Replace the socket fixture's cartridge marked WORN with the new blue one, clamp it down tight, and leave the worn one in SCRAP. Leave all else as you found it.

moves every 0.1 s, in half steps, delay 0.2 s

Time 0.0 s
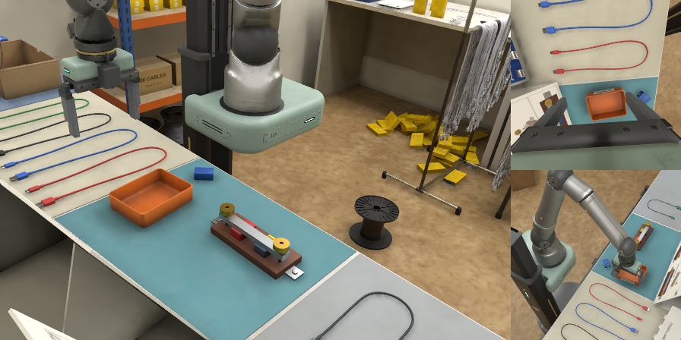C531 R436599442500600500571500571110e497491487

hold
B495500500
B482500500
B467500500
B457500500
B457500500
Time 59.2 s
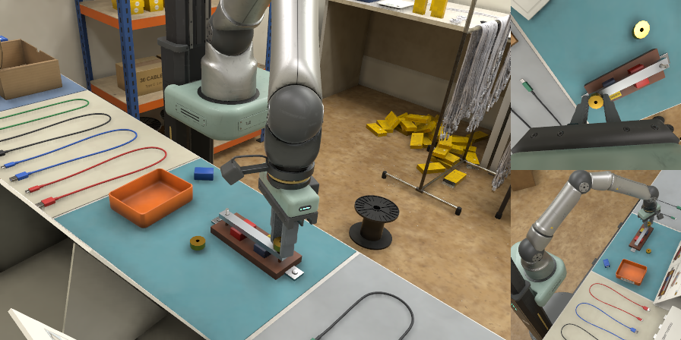C531 R516624391501600500453500588026e513519469

R498500500500458500500
R498500500500486500500
hold
hold
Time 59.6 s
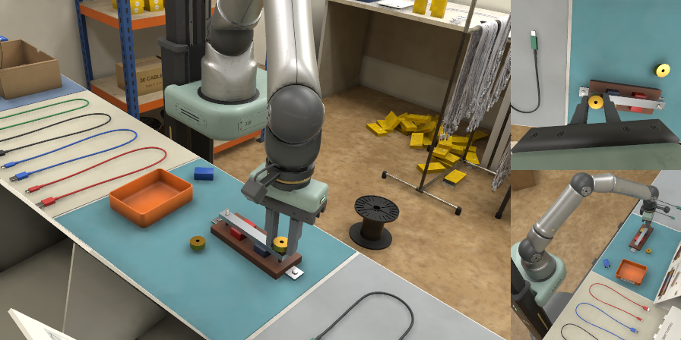C531 R516624391500600501414500551026e508518468

R498500500500520500510
R498500500500542500500
R498500500500570500500
R502500500500596500500e535506507
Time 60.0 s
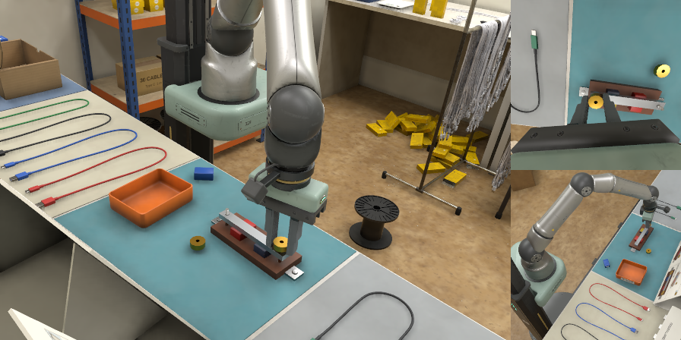C531 R516624391500600501416500555026e508518468

R502500500500606502500
R502500500500606500500
R500500500500606500500
R500500500500608500500
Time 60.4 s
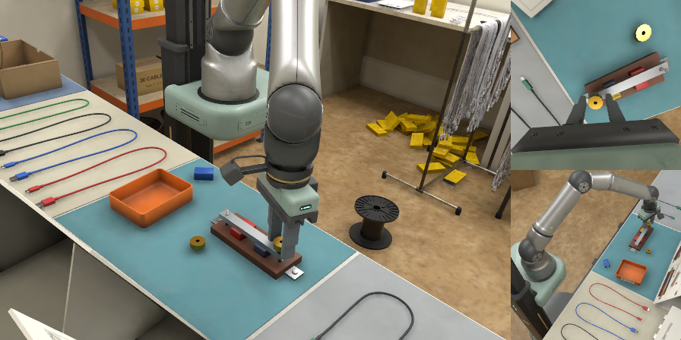C531 R516624391500600500469500595036e515519469

R500500500500608500500e535514507
R498500500502608500500
R502500500500606500500
R500500500500606500500
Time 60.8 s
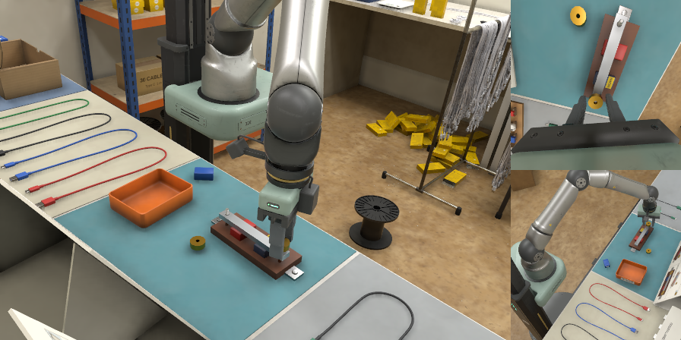C531 R516624391501600500549500587036e522522471

R500502500500608500500e534518504
R500502498500608500500
R500500500500608500500
R498500500500608500500e530522505
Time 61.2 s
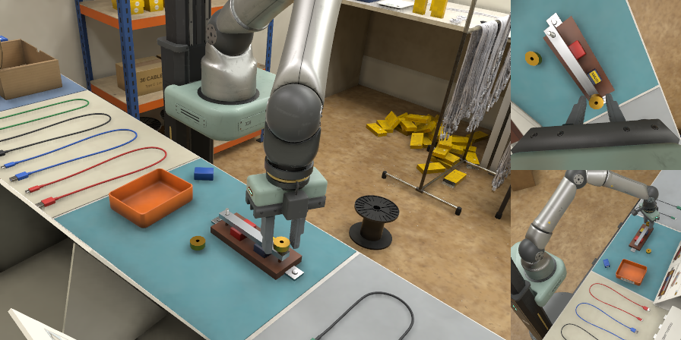C531 R516624391500600500598500522036e529525472

R500502500500606500500
R500500500500606500500
R498500500500606500500e528524503
R502500500500606500500
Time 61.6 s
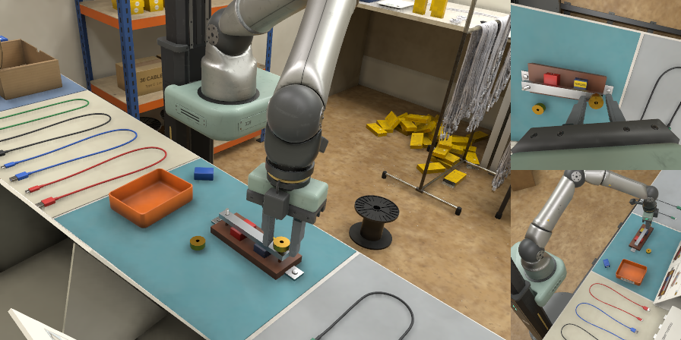C531 R516624391500600499582500442036e535530472

R502500500500608500500
R500500500500608500500e524528504
R500500500500608500500
R500502500500606500500
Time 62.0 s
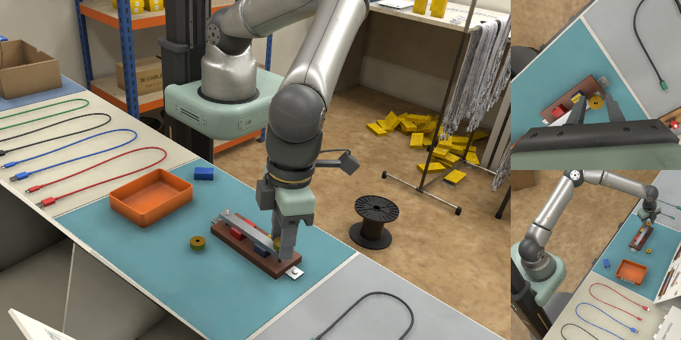C531 R516624391499600500513500401036e541535473

R498500500498608500500e518526500
R500500500500608500500
R501500502500606500500
R498500500500604500500e514522501
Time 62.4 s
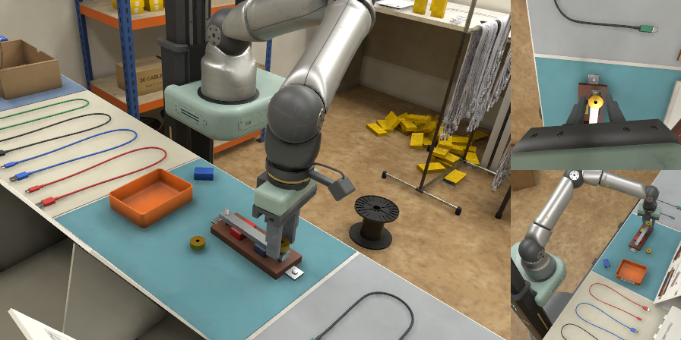C531 R516624391500600500435500424036e546541473

R500502500500592500500
R500502498500574500500
R500500500500544500500
hold
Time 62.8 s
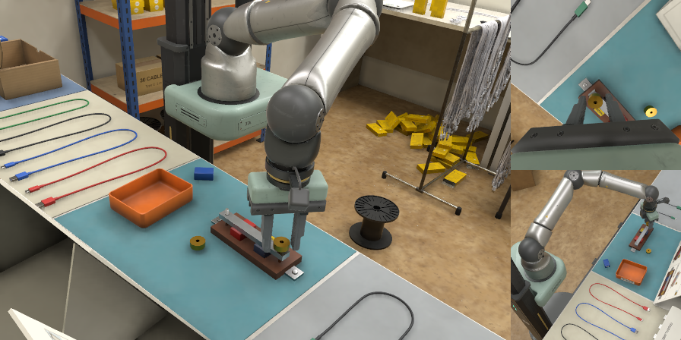C531 R516624391500600500400500492036e548546473

hold
hold
R500500500500482500482
R500500500500458500500e500496502
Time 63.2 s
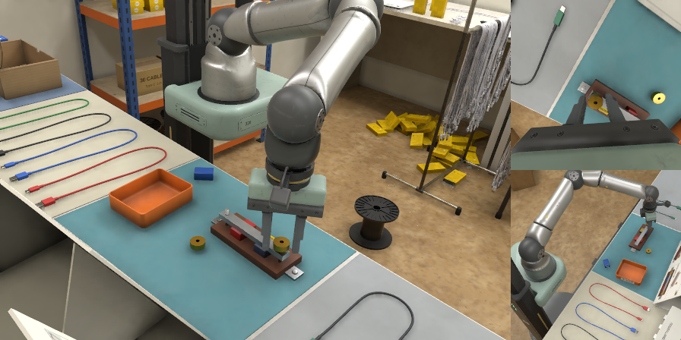C531 R516624391500600500401500511036e549547473

R500500500500430500500
R500500500500404500500
R500498500500394500500e487478501
R500498500500394500500
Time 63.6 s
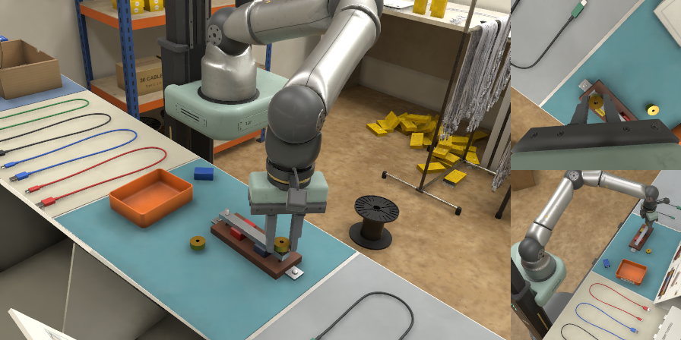C531 R516624391500600500402500480026e548545473

R500498500500392500490
R500500500500392500500e484476500
R500500500500392500500
R500498500500394500500
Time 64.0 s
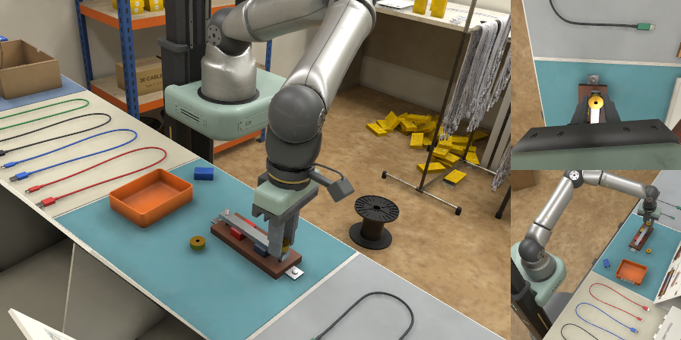C531 R516624391499600500448500414026e545540473

R500498500500392500500e480476499
R500498500500392500500
R500498500500394500500
R500500500500392500500
